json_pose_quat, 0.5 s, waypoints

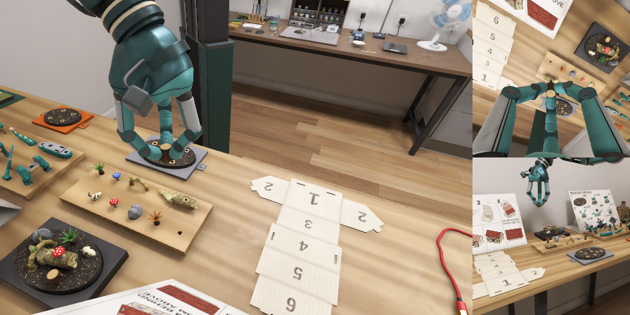R 235 593 240, 2 2 -100, 58 -82 -1, 14, tips 0 -16 152, 12 7 152, -13 7 153. Base. Camera 307 887 477, -42 -62 -66, -85 52 5
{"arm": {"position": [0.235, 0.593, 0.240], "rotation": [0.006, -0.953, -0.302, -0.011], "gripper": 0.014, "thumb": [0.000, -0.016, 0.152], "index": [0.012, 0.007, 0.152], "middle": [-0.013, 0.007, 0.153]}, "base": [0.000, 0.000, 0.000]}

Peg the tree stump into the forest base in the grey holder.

{"arm": {"position": [0.220, 0.548, 0.243], "rotation": [0.010, -0.786, -0.595, -0.171], "gripper": 0.000, "thumb": [0.000, -0.012, 0.150], "index": [0.007, 0.002, 0.149], "middle": [-0.008, 0.003, 0.150]}}
